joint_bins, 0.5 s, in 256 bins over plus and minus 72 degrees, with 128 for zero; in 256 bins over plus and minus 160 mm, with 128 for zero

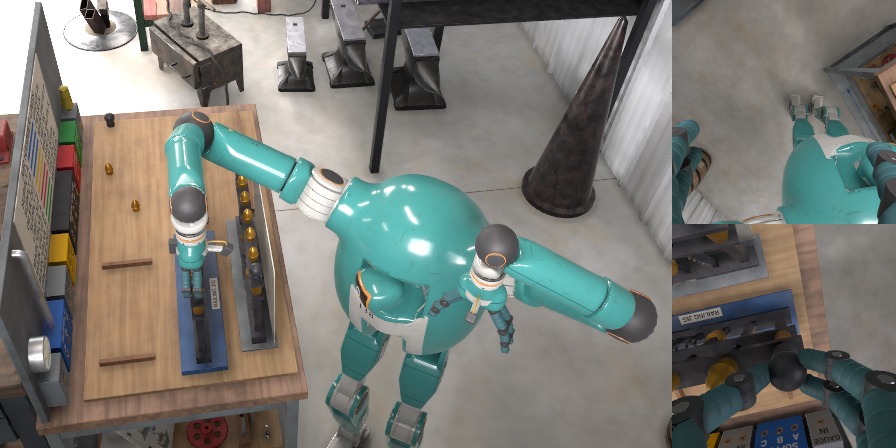R joints 127 100 -93 112 -65 98 -170, 370 -362 1151, 5 1 -100, 88 48 5, 19, tips 0 -18 143, 12 19 145, -12 19 145. L joints 132 80 -65 112 -42 113 -15, 276 208 1275, 0 0 -100, 0 -100 0, 126, tips 0 75 145, 12 -74 147, -12 -74 147. Torso joints 474. Base. Camera 1161 296 2446, -62 -27 -73, -45 89 6

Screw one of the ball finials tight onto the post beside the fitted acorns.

131 127 125 130 126 129 192 9 128 124 132 128 130 131 128 130 130 129 128 128 128 128 128 128 255 128 128 128 128 128 128 128 128 128 127 128 128 128
